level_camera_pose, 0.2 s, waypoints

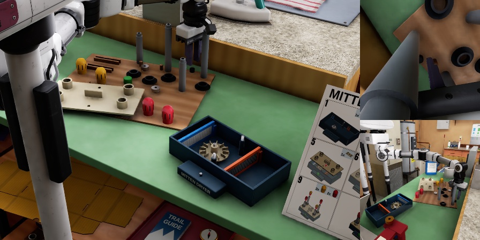R 54 716 1393, 0 100 0, -69 0 -73, 26. Base. Camera 768, 1 56 83, 100 -2 0
R514679598500600500431500427026 B500500500

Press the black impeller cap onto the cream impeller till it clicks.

R513682598500600500425500434026
